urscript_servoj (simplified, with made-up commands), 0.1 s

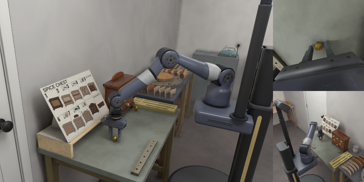R joints -38 78 46 0 55 -52, 540 381 26, 0 0 -100, 100 0 0, 40. Torso joints 537. Base. Camera 75 1302 685, 34 -88 -35, -92 -38 5
servoj([-0.6708, 1.3662, 0.8065, -0.0018, 0.9650, -0.9028])
rq_move(163)
set_torso([0.537])
set_base([0.000, 0.000, 0.0000])

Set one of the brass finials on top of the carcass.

servoj([-0.6716, 1.3677, 0.8032, -0.0020, 0.9682, -0.9019])
rq_move(226)
